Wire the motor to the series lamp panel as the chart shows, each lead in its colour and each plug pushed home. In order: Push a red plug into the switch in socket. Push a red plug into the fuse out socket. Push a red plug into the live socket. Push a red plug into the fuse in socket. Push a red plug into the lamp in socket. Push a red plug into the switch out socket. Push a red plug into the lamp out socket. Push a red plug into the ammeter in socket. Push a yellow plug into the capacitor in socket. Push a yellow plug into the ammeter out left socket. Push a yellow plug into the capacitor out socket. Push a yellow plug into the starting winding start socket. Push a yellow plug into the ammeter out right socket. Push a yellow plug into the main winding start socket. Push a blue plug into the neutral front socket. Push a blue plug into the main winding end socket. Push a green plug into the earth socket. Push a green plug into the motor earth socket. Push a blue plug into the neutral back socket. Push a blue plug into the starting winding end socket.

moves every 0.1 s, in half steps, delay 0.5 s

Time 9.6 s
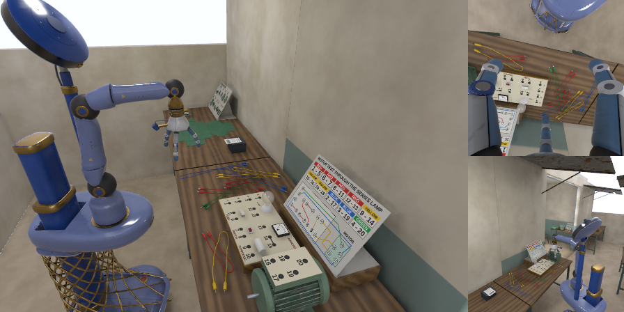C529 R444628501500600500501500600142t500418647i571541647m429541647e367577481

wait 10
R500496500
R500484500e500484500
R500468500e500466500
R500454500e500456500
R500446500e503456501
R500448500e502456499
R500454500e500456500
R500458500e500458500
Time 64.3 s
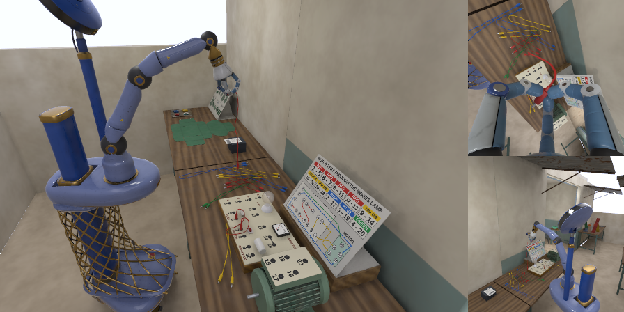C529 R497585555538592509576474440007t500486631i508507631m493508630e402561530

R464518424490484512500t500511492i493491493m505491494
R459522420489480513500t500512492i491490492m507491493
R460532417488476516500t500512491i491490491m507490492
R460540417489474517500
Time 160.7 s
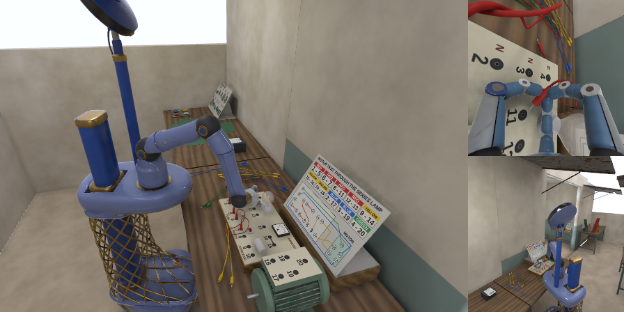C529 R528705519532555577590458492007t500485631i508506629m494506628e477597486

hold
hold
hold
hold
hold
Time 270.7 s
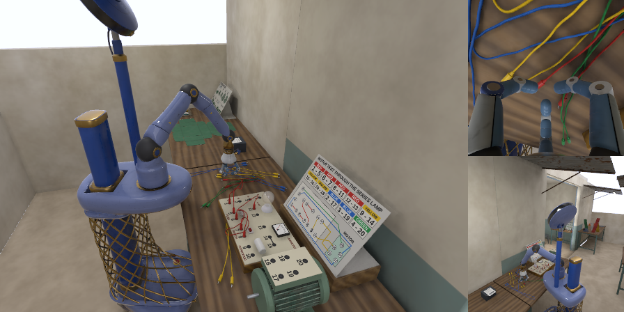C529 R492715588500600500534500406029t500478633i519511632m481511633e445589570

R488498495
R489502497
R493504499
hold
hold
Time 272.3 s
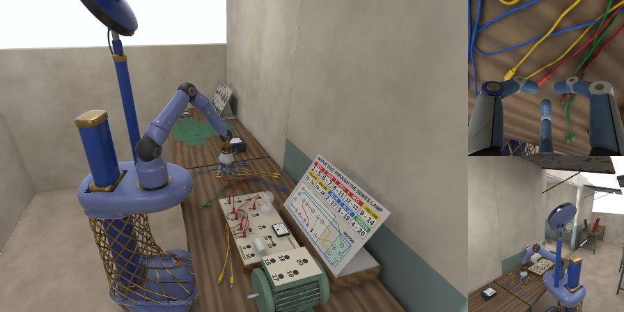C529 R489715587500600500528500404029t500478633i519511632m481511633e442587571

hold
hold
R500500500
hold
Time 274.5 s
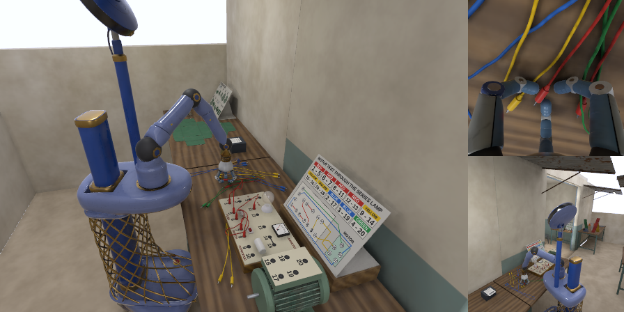C529 R488727586500600501505501400027t500479632i519511632m481511632e447595574

Rt500497502
Rt500501502i498499501m502499501
R500506500t500507501i493496501m507496501
R500504500t500505501i495497501m505497501
Rt500505497i493496496m507496496
Rt500512492i485491488m515491488
Rt500518488i479488480m522487480
Ri482489484m518489484
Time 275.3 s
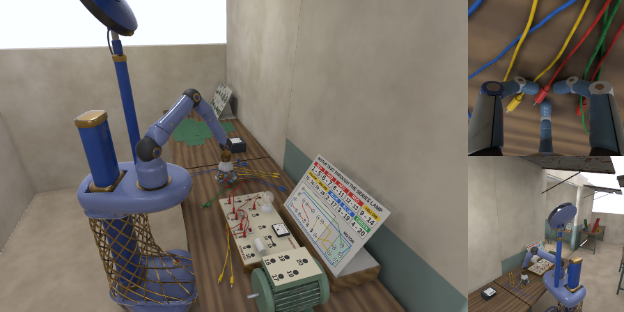C529 R488727586500600501505501400026t500479632i518510632m482510632e447595574

Rm515488486
Rt500516490i483488485
R499498498
R499496498t500517490m514487485
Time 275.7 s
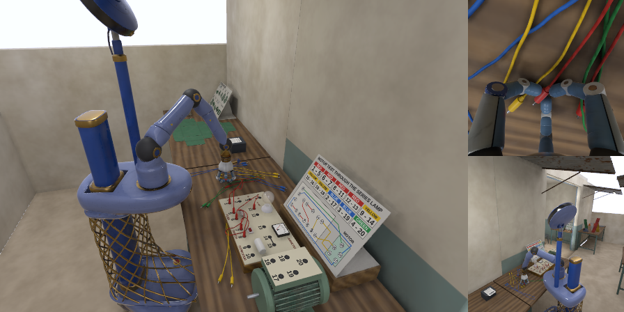C529 R488727587500600501505501400008t500485630i509507628m492507628e448596574

R500490500t500516491i484488486m513488487
R500480500t500512494i488490490m509490491
R500456500t500511494i489491491m508491492
R500438500t500511494i490491492m507491493
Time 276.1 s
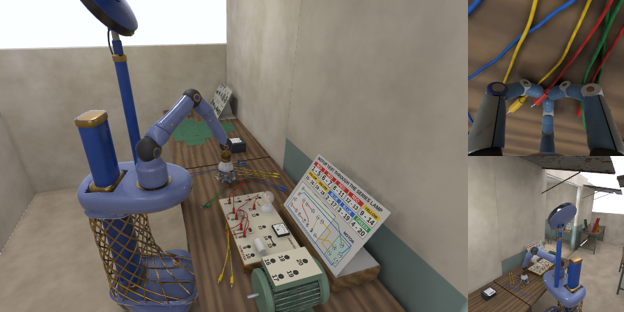C529 R488727586500600501505501400006t500486630i508507629m495507628e448596574

R498442501e466466496
R500456500t500512493i489491491m508490492e472478499
R500476500t500513492i488490490m509490491e486488499
Rt500509495i492493494m505492495e497496499
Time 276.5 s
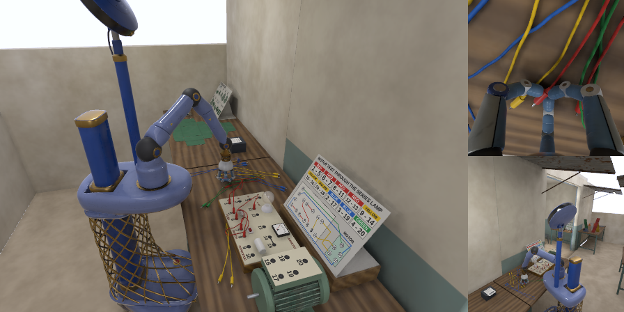C529 R488725586500600501505501400006t500487631i508507630m495508629e447594573

Ri493493494
Rt500509496i493493495m504493496
R502498499t500508495i494493495
R504494500m504493496
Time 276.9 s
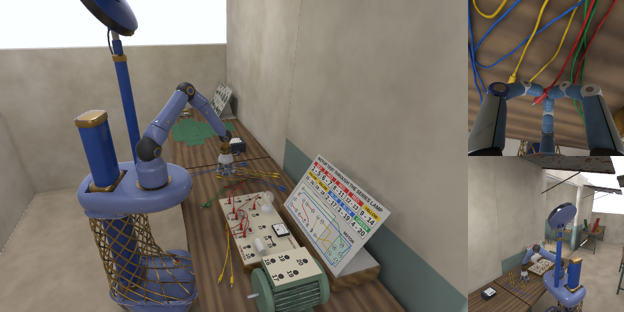C529 R488714586500600501505501400007t500486632i508507630m495508630e440587571

R509488500498498501500t500508495i494494495m503494496
R516480500497496499500t500508496i495494496
R523472501499494498500
R532460501500492500500m503494497
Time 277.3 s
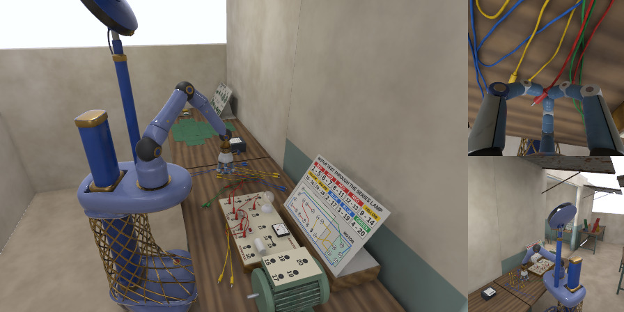C529 R488713586500600501505501400007t500486633i508507631m494508630e440586571

R538452500500490500500
R548442501500488500500m502494497
R554434503500486500500t500507496i496495497
R563424503498484501500
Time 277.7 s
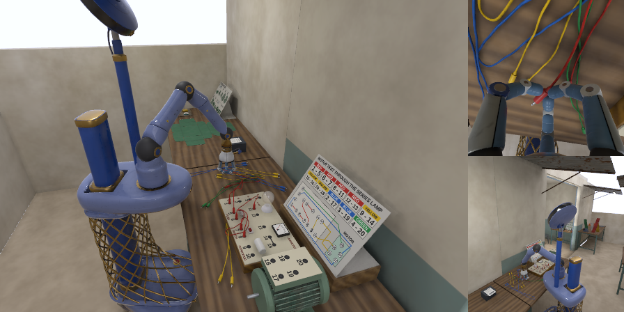C529 R491709586500600500507500400007t500486633i508507631m494508631e440585571

R569416502498482501500m502495497
R573412502500482500500i495494496
R573410502500482500500t500508495m503494496
R571410501500482500500t500509495i494494495m504494496
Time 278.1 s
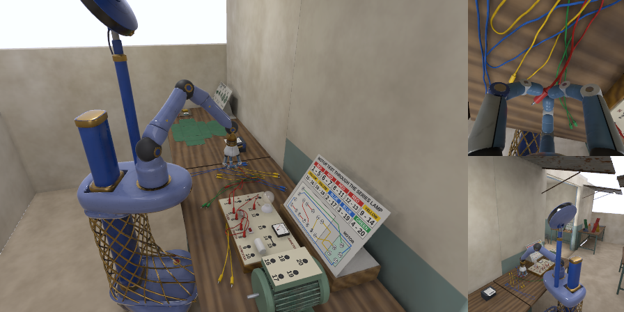C529 R500698587500600500515500401007t500486633i508507631m494508631e442583567

R564408502502480499500
R556404499501480497500
R547402500502480495500
R541398501503478494500
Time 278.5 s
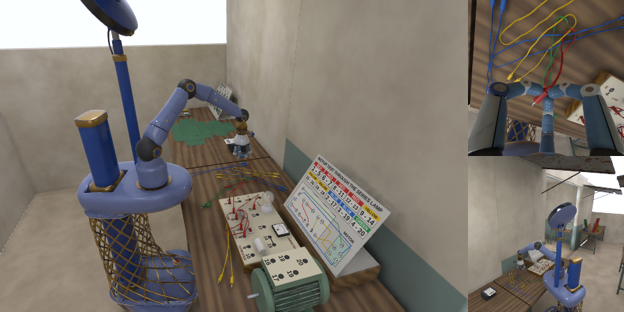C529 R515680587500600499528499404007t500486633i508507632m494508631e447582563

R532396501504476491500t500508495m503494496
R524394498505476488500i495494496
R515388499508476485500
R507386496508478482500
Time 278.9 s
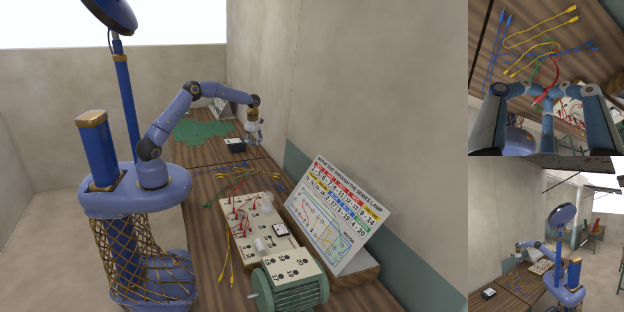C529 R527662587501600500540499408007t500486633i508508632m494508631e452583559

R501384497508478480500
R498386496508476477500
R498388496509476475500
R497398495507480476500
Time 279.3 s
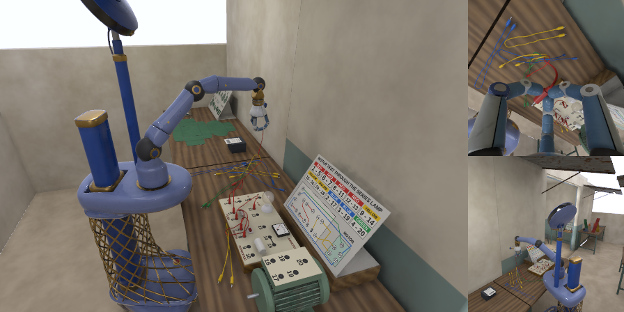C529 R535637587509600504557498418007t500486633i508508632m494508631e454579552

R496410497506482477500
R497422499504484478500t500506496i497495497m501495498
R496432497503486480500e476484490
R498444496503490485500e482488492
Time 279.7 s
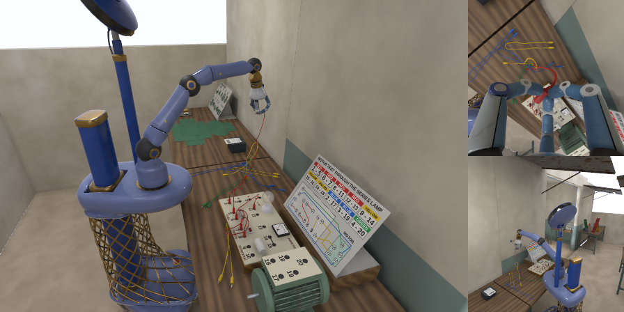C529 R535612587523596513570493429007t500486633i508508632m494508631e448571546

R500458500504492486500e486488491
R502470499
R499480498502498495500
hold
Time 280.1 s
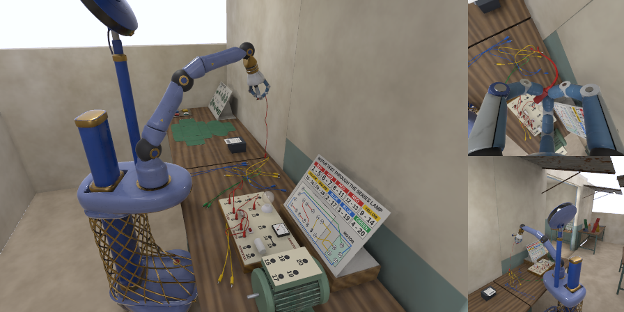C529 R535593586537591520576483438008t500486633i508508632m494508631e442566542

R499498498501498497500
R500500500
R500500500500500500500
hold
